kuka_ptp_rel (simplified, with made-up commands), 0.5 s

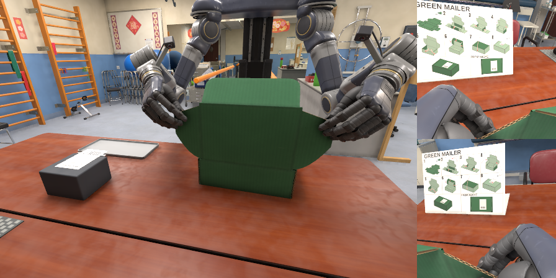R joints 52 35 -50 94 59 -68 26, 554 -160 912, 4 71 -71, 100 -5 0, 0, tips 16 40 124, 22 52 126, 5 52 125, -13 51 122, -27 49 109. L joints 38 34 -29 88 57 -77 15, 567 168 914, -1 -70 -71, -100 2 0, 0, tips 16 -40 124, 21 -52 125, 5 -51 125, -12 -50 121, -27 -50 109. Torso joints 536. Base. Camera 1011 24 1052, -90 -22 -38, -24 97 -2

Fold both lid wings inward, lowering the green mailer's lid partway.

R: PTP_REL {A1 2.20, A2 -10.74, A3 -3.78, A4 13.76, A5 -24.37, A6 1.30, A7 20.48}
L: PTP_REL {A1 -0.33, A2 -10.63, A3 -0.92, A4 14.65, A5 -18.32, A6 4.45, A7 17.64}
